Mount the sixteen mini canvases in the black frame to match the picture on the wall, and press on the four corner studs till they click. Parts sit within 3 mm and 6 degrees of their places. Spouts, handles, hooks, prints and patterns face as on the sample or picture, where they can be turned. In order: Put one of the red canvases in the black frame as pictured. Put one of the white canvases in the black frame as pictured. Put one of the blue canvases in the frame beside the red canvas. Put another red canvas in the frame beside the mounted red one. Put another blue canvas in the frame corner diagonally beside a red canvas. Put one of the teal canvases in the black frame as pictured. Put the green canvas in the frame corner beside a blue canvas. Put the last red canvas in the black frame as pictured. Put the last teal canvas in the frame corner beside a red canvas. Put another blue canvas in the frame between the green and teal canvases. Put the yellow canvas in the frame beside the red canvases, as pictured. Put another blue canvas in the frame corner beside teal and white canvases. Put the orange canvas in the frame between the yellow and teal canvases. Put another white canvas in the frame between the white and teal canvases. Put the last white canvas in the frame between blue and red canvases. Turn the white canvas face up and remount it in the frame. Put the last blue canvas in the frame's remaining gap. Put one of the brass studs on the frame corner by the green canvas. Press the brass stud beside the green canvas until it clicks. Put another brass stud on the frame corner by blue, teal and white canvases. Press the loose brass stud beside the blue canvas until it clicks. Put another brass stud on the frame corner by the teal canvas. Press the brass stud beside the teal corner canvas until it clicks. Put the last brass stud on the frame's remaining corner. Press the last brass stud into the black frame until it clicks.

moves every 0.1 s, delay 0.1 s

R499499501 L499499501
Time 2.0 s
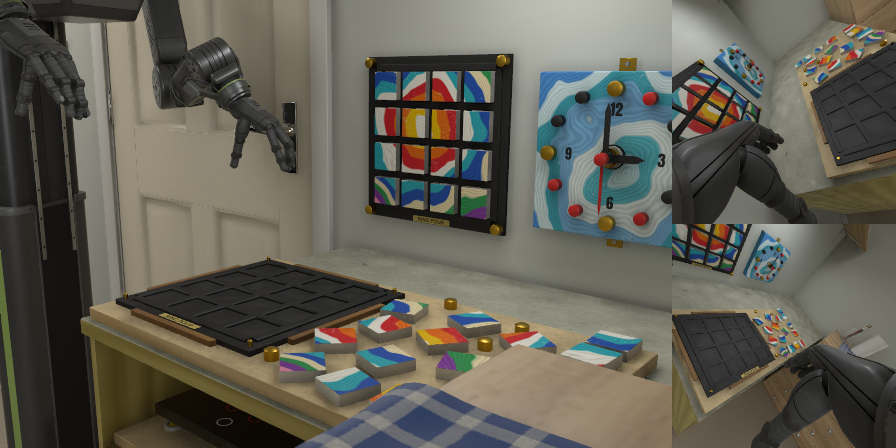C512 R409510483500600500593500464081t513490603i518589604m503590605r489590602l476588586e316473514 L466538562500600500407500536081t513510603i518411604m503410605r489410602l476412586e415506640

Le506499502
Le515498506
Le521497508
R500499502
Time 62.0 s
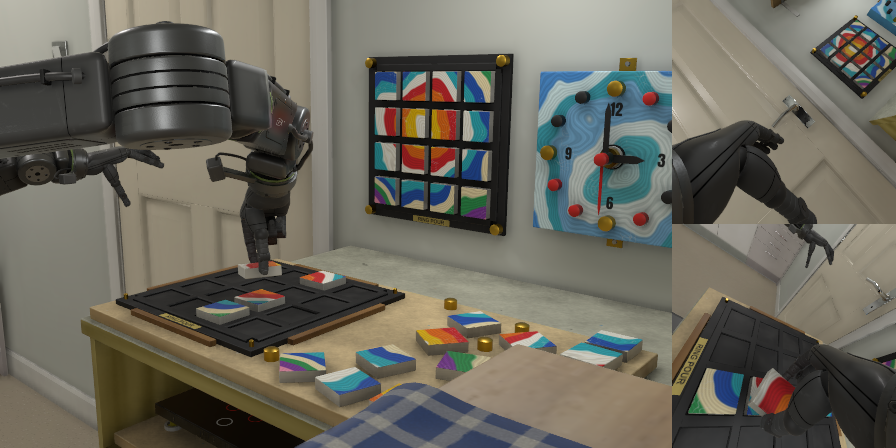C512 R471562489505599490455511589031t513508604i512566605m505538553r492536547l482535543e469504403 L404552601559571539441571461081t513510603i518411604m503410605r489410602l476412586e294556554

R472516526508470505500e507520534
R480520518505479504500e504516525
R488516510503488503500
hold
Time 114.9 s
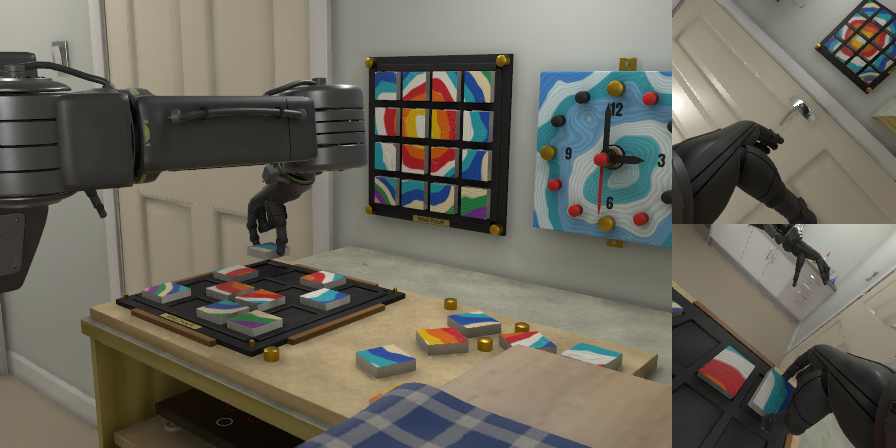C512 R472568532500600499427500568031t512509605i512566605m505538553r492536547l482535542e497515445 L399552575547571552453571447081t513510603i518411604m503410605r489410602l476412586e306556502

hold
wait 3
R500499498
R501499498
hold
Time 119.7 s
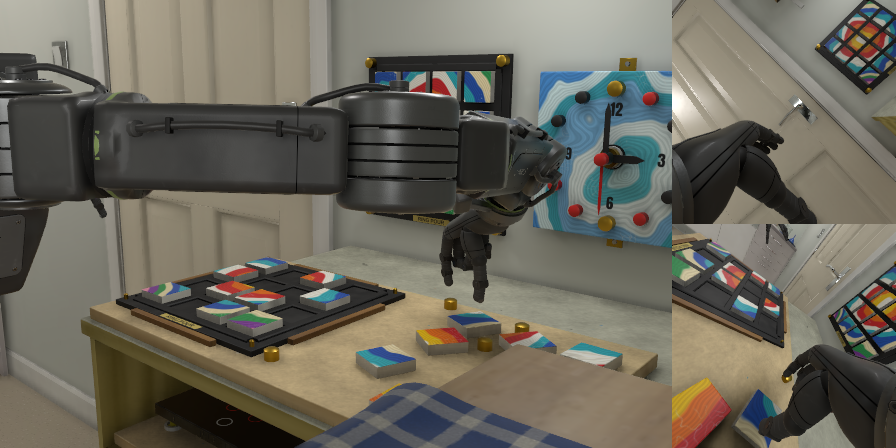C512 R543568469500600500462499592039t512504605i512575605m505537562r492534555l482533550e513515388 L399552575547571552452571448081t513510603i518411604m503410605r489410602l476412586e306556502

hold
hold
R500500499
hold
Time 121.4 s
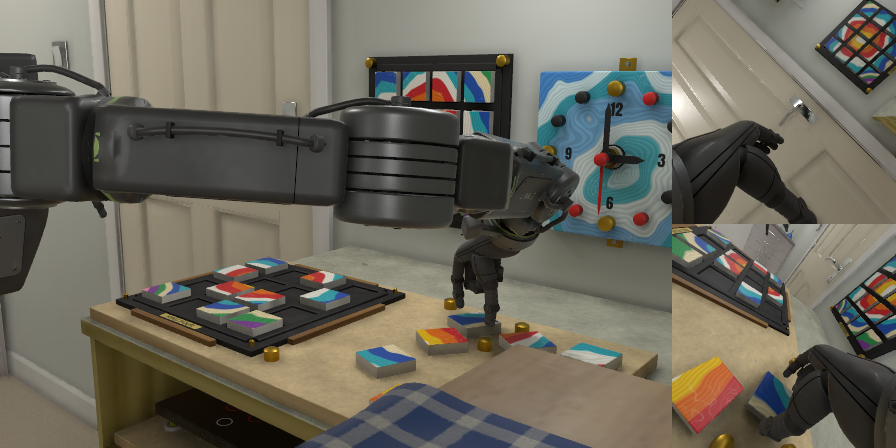C512 R545574468500600500463500593039t512504605i512575605m505537562r492534555l482533550e513518389 L399552575547571552452571447081t513510603i518411604m503410605r489410602l476412586e306556502

R499505500i500496500
Ri500496500
Rt500503500i500496500
Rt500503500i500495500
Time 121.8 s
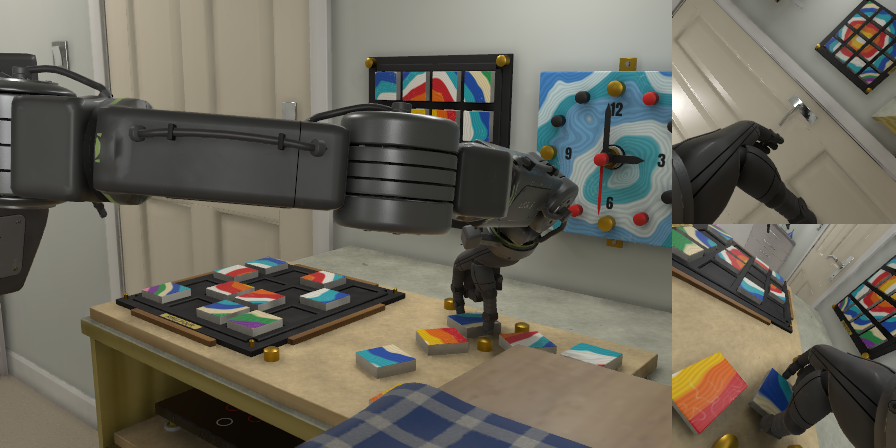C512 R544576468500600500463500593032t512508605i512569605m505537562r492534555l482533550e513518389 L399552575547571552452571448081t513510603i518411604m503410605r489410602l476412586e306556502

Rt500499500i501500500
Rt501503500i501496500
Rt501508499i501492499m500500498r500500498l501501498
Rt501512499i501488499m500500497
Rr500500497l501500498
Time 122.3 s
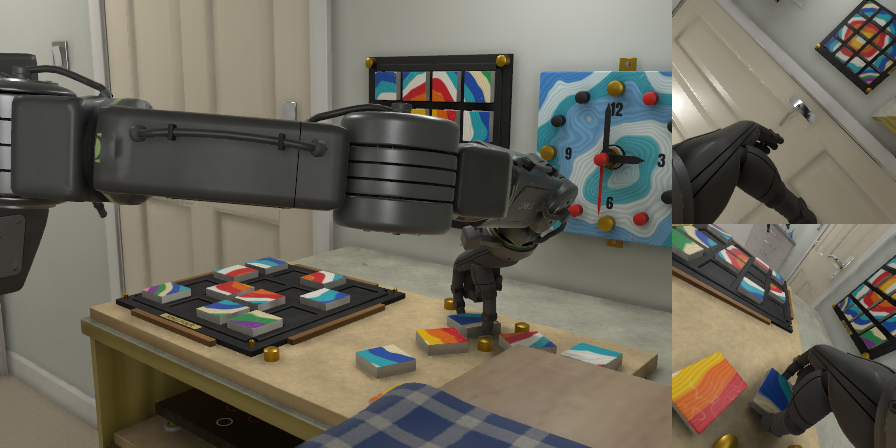C512 R544576468500600500463500593030t513509604i513567605m505537561r492534554l482533549e513518389 L399552575547571552452571448081t513510603i518411604m503410605r489410602l476412586e306556502

R499497499t501513499i501487499m500500497l500500498
R499489499i501487498r500500498l500500498
R498480499m500500497r500500498l500500498
R491471501500498499500r500500498l500500498e500487495
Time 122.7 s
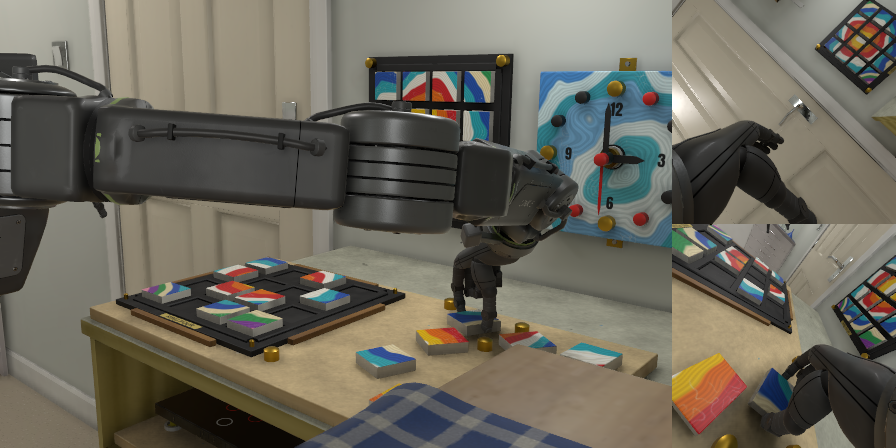C512 R544573468500600500463500593030t513509605i513567605m505537557r492534551l482533546e513517388 L400552575547571552452571448081t513510603i518411604m503410605r489410602l476412586e306556502

R480467502500496500500e500483492
R465470504500493500500m500500498r500500498l500501498
R452476505500490500500
R441485507500487500500
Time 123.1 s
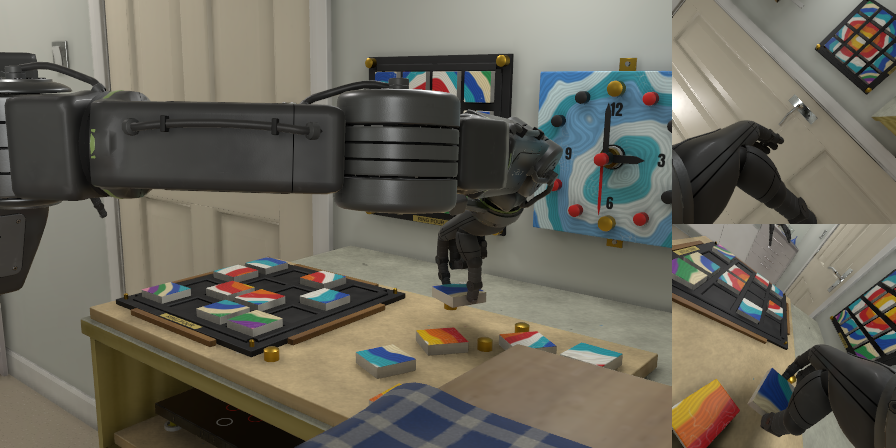C512 R536564469500600500458500591030t513509605i513567605m506537555r492534549l482534544e513513385 L399552575547571552452571447081t513510603i518411604m503410605r489410602l476412586e306556502

R434492508500485500500m500501498r499501499l500501499
R430496509500484501500
R427498509500484501500
R427499509500484501500e501497507 Le500499501
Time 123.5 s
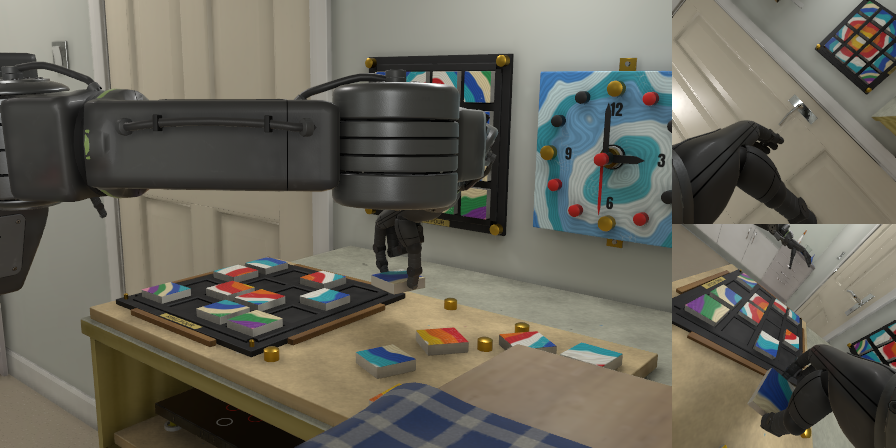C512 R515562472501600500443500582031t513509605i513567605m506538553r491534548l482535543e512512383 L399552575547571552452571447081t513510603i518411604m503410605r489410602l476412586e306556502

R428501509500484501500r500501499e502497512
R433504508500485501500e503499515
R441509507500487501500e501502517
R454516505500490501500e503504515
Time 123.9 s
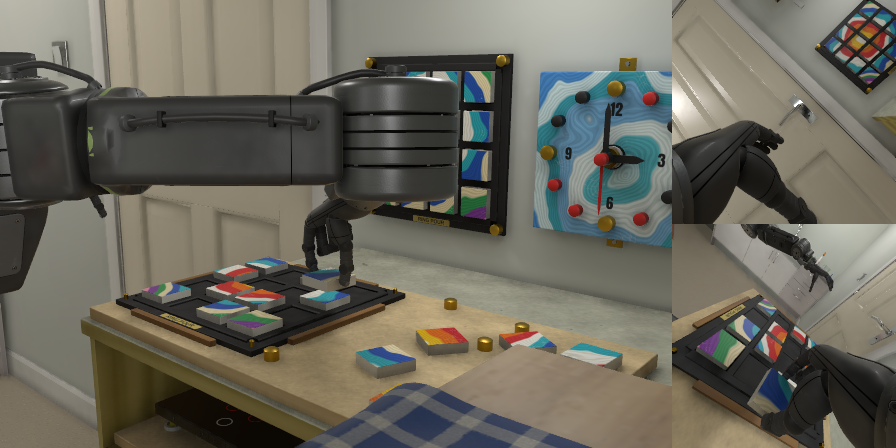C512 R494563475501600500431500572031t513509605i513567605m506538553r491535547l482535543e513511387 L399552575547571552453571448081t513510603i518411604m503410605r489410602l476412586e306556502

R467520503500493501500
R481516501
hold
R496503499500499500500
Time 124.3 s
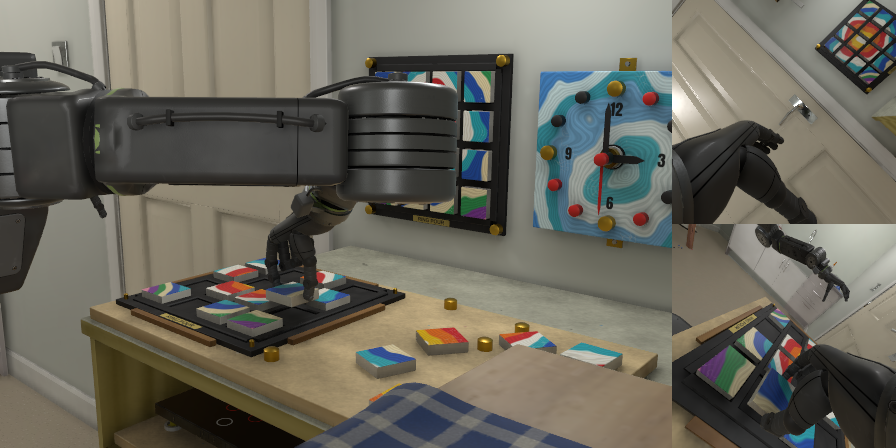C512 R485568476500600500427500568031t513509605i513567605m506538553r491535547l482535543e513513390 L399552575547571552452571447081t513510603i518411604m503410605r489410602l476412586e306556502

hold
hold
hold
R501507500
R502514500501499500500
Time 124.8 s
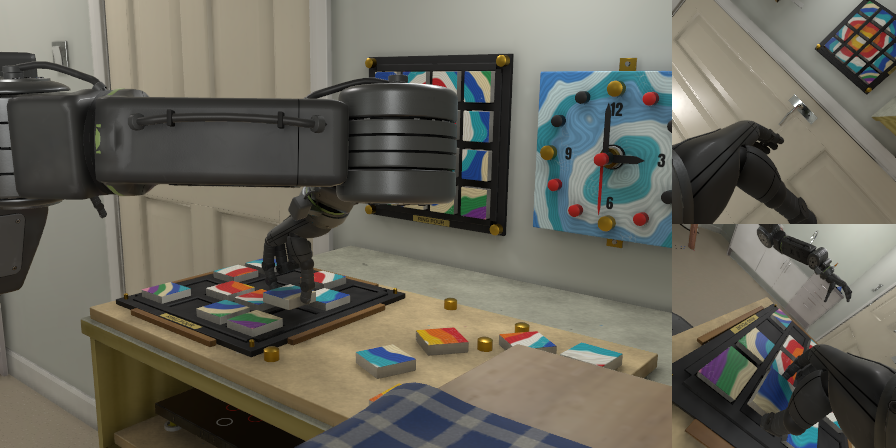C512 R485569476500600500426500568031t513509605i513567605m506538553r491535547l482535543e513513390 L399552575547571552452571447081t513510603i518411604m503410605r489410602l476412586e306556502

R502516500
R501512499t500510499i500491499r500501500
R500507499t500503500i500497500
Rt500499500i500501500r500499500
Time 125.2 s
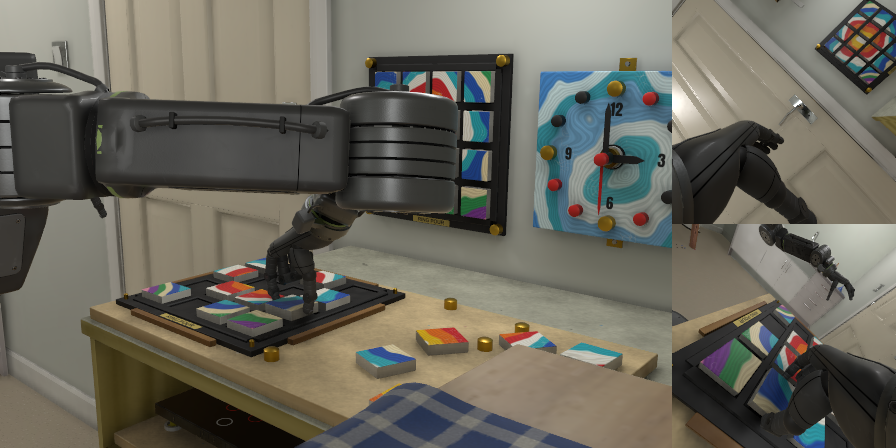C512 R486573476500600500426500567031t513509605i513567605m506538553r491536547l482535543e513515390 L399552575547571552452571447081t513510603i518411604m503410605r489410602l476412586e306556502

Rt500499500r500499500
Rt500498500i500502500
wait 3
Rt500499500i500503500
Ri501503500
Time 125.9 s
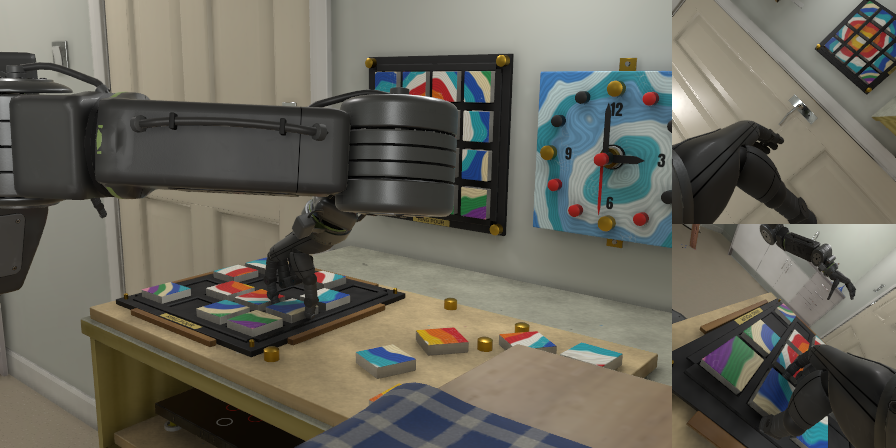C512 R486574476500600500426500567035t513506605i513569605m506538553r492535547l482535543e513515390 L399552575547571552453571447081t513510603i518411604m503410605r489410602l476412586e306556502

R500500499i501503500
hold
Ri500501500
hold
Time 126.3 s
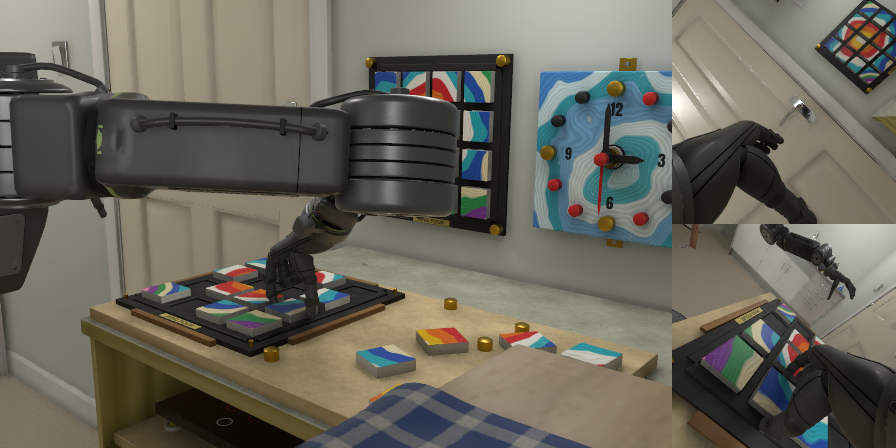C512 R486574476500600500426500567037t513506605i513572605m506538553r492535547l482535543e513515390 L399552575547571552452571447081t513510603i518411604m503410605r489410602l476412586e306556502

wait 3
R500500499
hold
Ri499500500
Ri499499500
hold
R500500499i500499500
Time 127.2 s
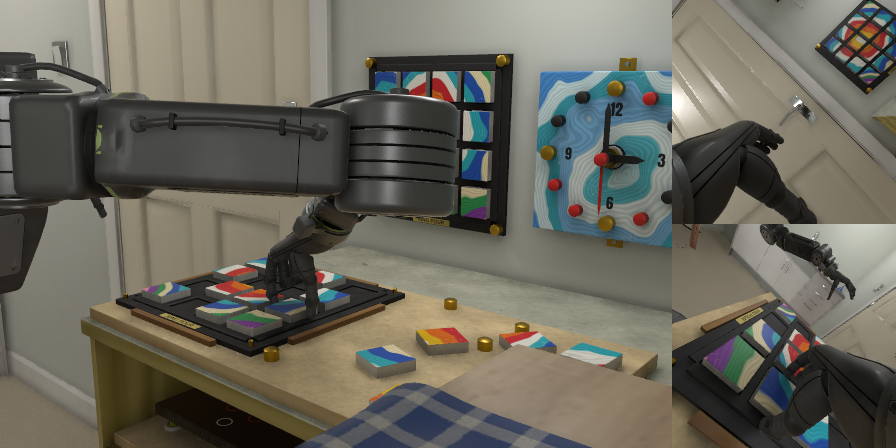C512 R486574476500600500426500567037t513505605i513572605m506538553r492535547l482535543e513515390 L399552575547571552453571447081t513510603i518411604m503410605r489410602l476412586e306556502

hold
hold
R500492499
R500480499
R502473494m500499502r500500501l500500501
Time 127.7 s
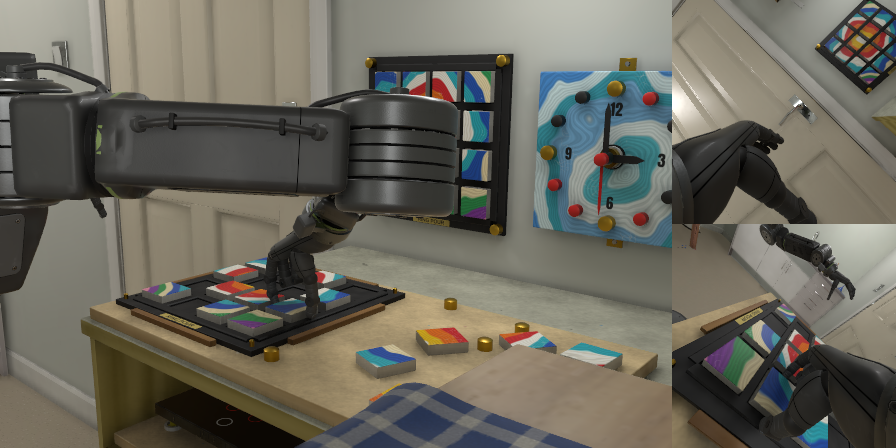C512 R486572476500600501426500567037t513505605i513572605m506538553r492535547l482535543e513515390 L399552575547571552452571447081t513510603i518411604m503410605r489410602l476412586e306556502

R505474486i500502500m500499505r500498503l500500503
R512479473t500499500i500503500m500499506r500499505l500499503
R518485460m500500506l501498505
R524490449m500500504r500500502l501498503
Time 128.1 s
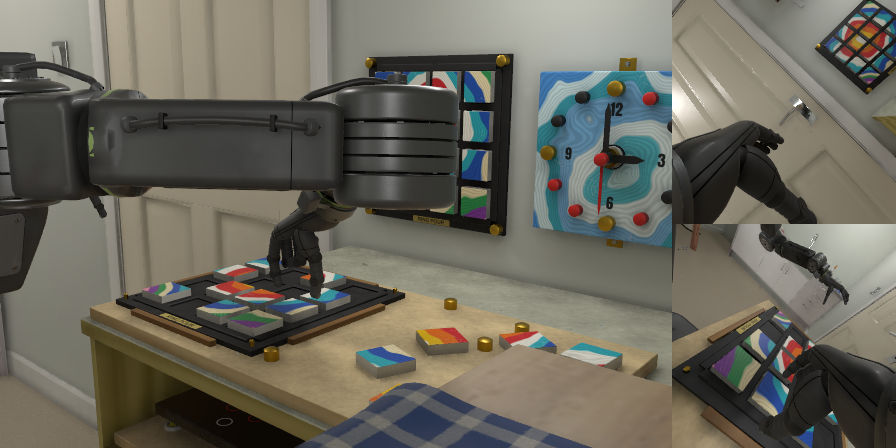C512 R489565469500600501426500567038t513505605i513574605m506536559r492534552l482534547e512513382 L399552575547571552453571447081t513510603i518411604m503410605r489410602l476412586e306556502

R528495441m500500503r500500502l501499502
R530497436499499500500l500500502
R530499434r500500502
R531499433l500500501
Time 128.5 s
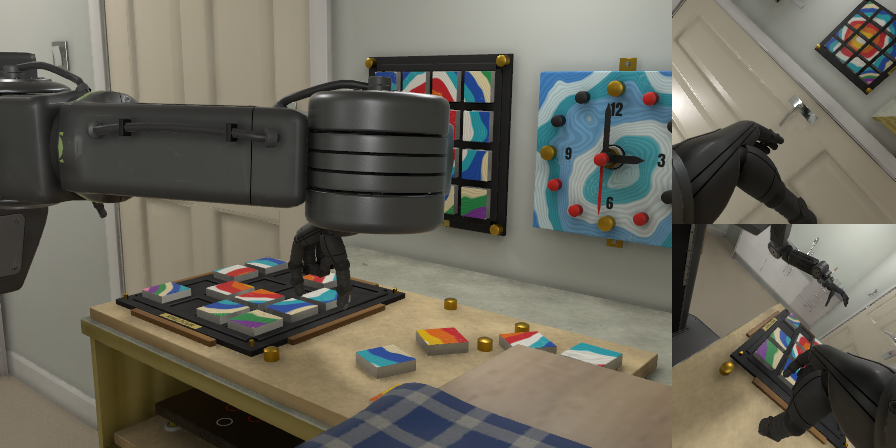C512 R499563451500600501426500567039t513504605i513574605m505536562r492533554l482533550e506513364 L399552575547571552452571448081t513510603i518411604m503410605r489410602l476412586e306556502

R531500433r500500501
R531500433499499500500r500500501
R531500433
R529503437
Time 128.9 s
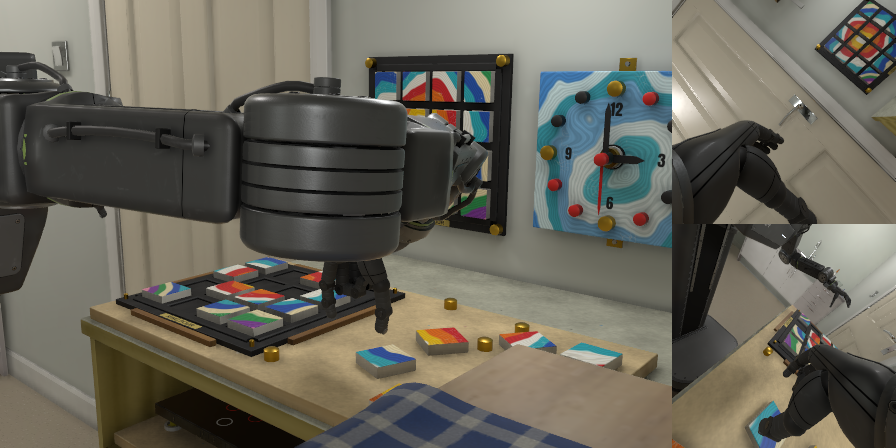C512 R509563430500600501425500566039t513504605i513574605m505536562r492533555l482533550e498513350 L399552575547571552452571448081t513510603i518411604m503410605r489410602l476412586e306556502

R527508443e479502476
R521515453e484504483 Le500502501
R516521465
R510520478
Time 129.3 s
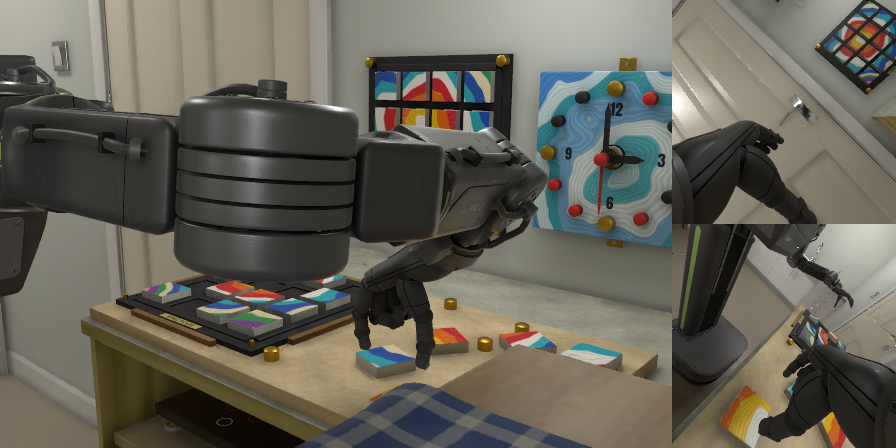C512 R516567414500600500425500566039t513504605i513574605m505536562r492533555l482533550e492513343 L399552575547571552452571448081t513510603i518411604m503410605r489410602l476412586e306556503

R505514488
hold
hold
hold
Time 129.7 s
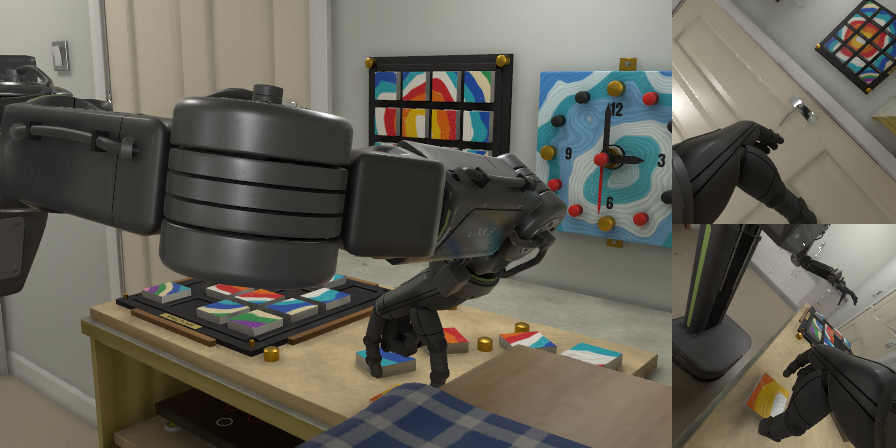C512 R518571411500600500425500566039t513504605i513574605m505536562r492533555l482533550e491514343 L399552575547571552452571448081t513510603i518411604m503410605r489410602l476412586e306556502

hold
R499505500
R498511501500499500500
R498513501
R498512500t500502500i500497500
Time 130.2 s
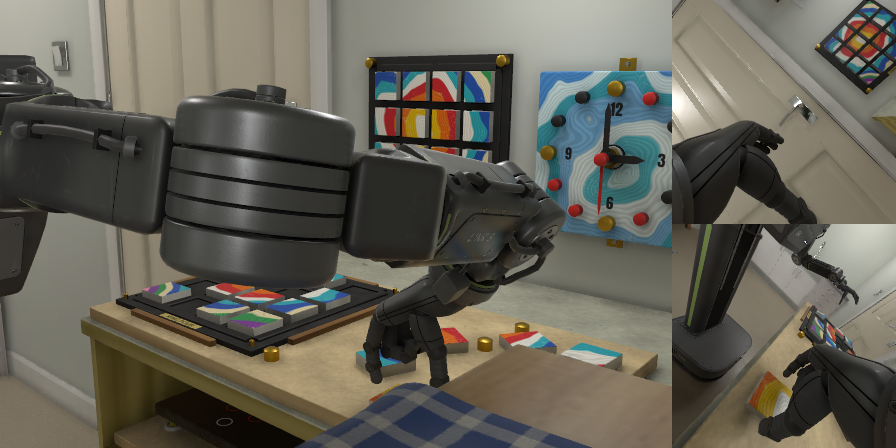C512 R518573412500600500424500566039t513504605i513574605m505536562r492533555l482533550e492514343 L399552575547571552452571448081t513510603i518411604m503410605r489410602l476412586e306556502

R499508500t500504500i500495500
R499505500t500504500i500495500
R499503500t500504500i500495500
Rt500503500i500495500
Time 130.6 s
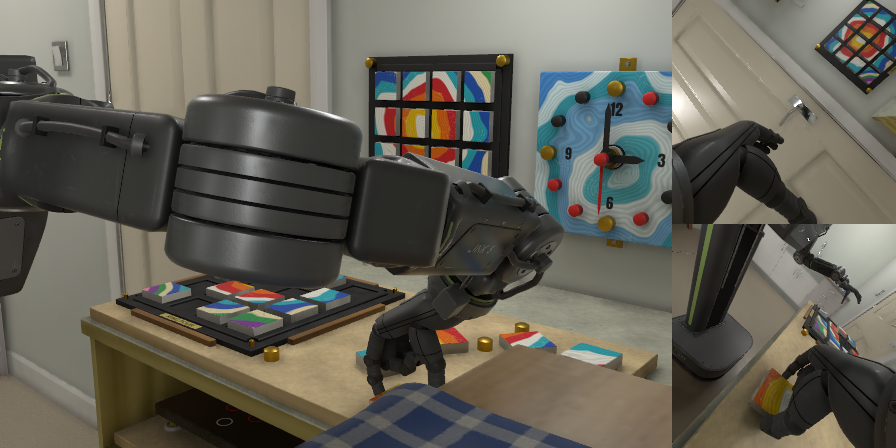C512 R518576412500600500424500565032t513508605i513569605m505536562r492533555l482533550e492514344 L400552575547571552452571448081t513510603i518411604m503410605r489410602l476412586e306556502

Rt500499500i500499500
Rt500504500i500496500
Rt501509499i501491499m500500498r500500498l500500498
Rt501513499i501488499m500500497l501500498
R499498499r500500497l501500498
R499489499t500513499i501487498m500500497l501500498
